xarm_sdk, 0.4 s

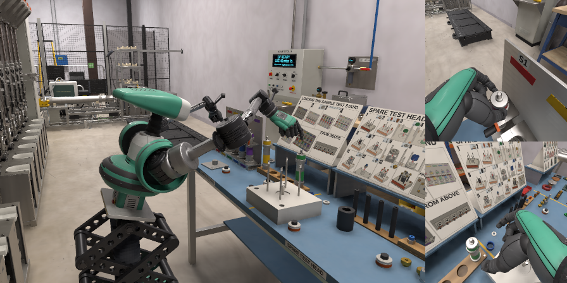R 671 -197 1080, 46 22 -86, 43 -90 0, 51, tips 15 1 125, 15 92 125, 6 43 74, -10 40 66, -21 39 59. L 707 567 994, 56 -11 -82, -18 -98 1, 20, tips 16 -22 124, 15 -70 125, 7 -45 62, -10 -43 56, -22 -41 51. Base. Camera -195 -1324 1407, 39 89 -25, 92 -40 0
right.set_servo_cartesian([670.7, -196.9, 1080.3, 180.0, -30.4, 25.5])
right.set_gripper_position(453)
right.move_thumb(14.8, 1.5, 124.6)
right.move_index(15.0, 91.8, 125.4)
right.move_middle(6.5, 43.4, 74.0)
right.move_ring(-10.3, 40.2, 65.9)
right.move_little(-21.2, 39.5, 59.2)
left.set_servo_cartesian([706.7, 566.5, 993.8, 179.1, -34.5, -9.6])
left.set_gripper_position(178)
left.move_thumb(15.8, -22.2, 124.4)
left.move_index(14.9, -69.7, 125.0)
left.move_middle(6.7, -44.9, 62.4)
left.move_ring(-10.5, -43.3, 55.6)
left.move_little(-22.0, -41.3, 50.9)
base.move(0.0, 0.0, 0.0)

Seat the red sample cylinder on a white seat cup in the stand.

right.set_servo_cartesian([671.0, -196.8, 1080.0, 180.0, -30.4, 25.4])
right.set_gripper_position(456)
right.move_index(15.3, 92.5, 125.3)
right.move_middle(6.5, 43.6, 73.4)
right.move_ring(-10.3, 40.2, 66.0)
right.move_little(-21.5, 39.5, 58.5)
left.set_servo_cartesian([707.2, 566.6, 990.1, 179.0, -34.3, -9.6])
left.set_gripper_position(186)
left.move_thumb(16.0, -21.0, 124.4)
left.move_index(15.2, -71.0, 125.1)
left.move_middle(6.7, -45.0, 62.4)
left.move_ring(-10.7, -43.7, 55.4)
left.move_little(-21.2, -40.5, 51.6)
base.move(0.0, 0.1, 0.0)
